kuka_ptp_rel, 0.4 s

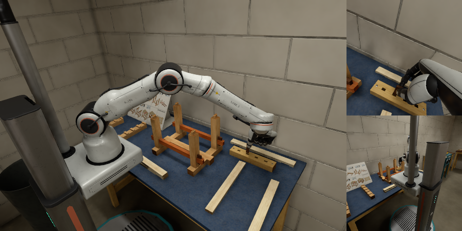R joints 48 60 67 -113 -57 118, 651 -418 101, 1 26 -97, 100 0 1, 0, tips 30 58 176, 32 81 176, 8 50 103, -13 47 96, -28 47 88. Torso joints 588. Base. Camera -236 -784 804, 61 64 -47, 68 -72 -10

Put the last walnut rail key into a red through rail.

PTP_REL {A1 -0.04, A2 -1.18, A3 0.38, A4 -0.38, A5 -0.59, A6 1.06}
